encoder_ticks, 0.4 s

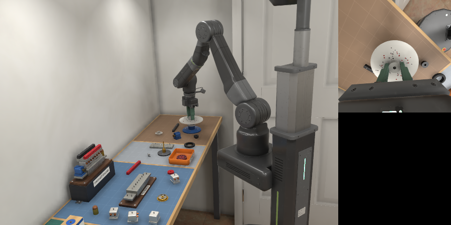R joints -7 42 89 0 49 -76, 553 -5 85, 0 0 -100, -99 11 0, 31. Torso joints 429. Camera -888 990 688, 82 -48 -31, -53 -85 -7
1967,2524,3063,2045,2606,1180,31,429

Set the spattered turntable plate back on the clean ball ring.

1968,2525,3067,2049,2597,970,0,429
